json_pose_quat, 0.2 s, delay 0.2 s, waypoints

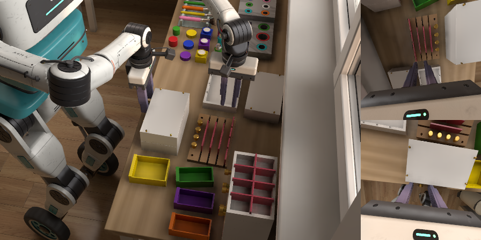R 367 53 70, 5 1 -100, 24 -97 0, 49. L 600 135 108, 0 0 -100, -97 -23 0, 22. Base. Camera 871 -745 1090, -28 58 -76, 90 44 0
{"right": {"position": [0.367, 0.053, 0.070], "rotation": [0.003, -0.992, -0.122, -0.026], "gripper": 0.049}, "left": {"position": [0.600, 0.135, 0.108], "rotation": [0.000, 0.784, -0.621, 0.001], "gripper": 0.022}, "base": [0.000, 0.000, 0.000]}

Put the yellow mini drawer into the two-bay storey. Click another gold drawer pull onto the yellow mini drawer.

{"right": {"position": [0.348, 0.045, 0.074], "rotation": [0.005, -0.992, -0.124, -0.022]}, "left": {"position": [0.559, 0.107, 0.085]}}
